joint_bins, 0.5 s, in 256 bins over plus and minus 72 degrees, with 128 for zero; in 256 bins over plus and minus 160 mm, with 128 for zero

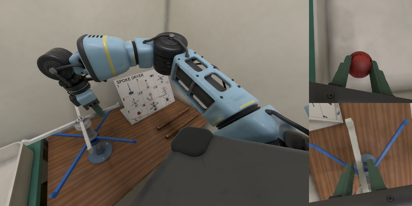R joints 140 23 -106 82 -74 97 156, 557 -162 1004, -4 -20 -98, -98 19 0, 26. L joints 125 74 -95 101 -89 66 0, 554 417 935, 37 -18 -91, -45 -89 -1, 34. Torso joints 382. Base. Head -50 38. Camera 179 -66 1297, 51 -60 -61, -76 -65 0

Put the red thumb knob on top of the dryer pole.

134 137 132 138 126 128 115 71 131 117 131 143 116 138 174 51 128 128 128 128 128 128
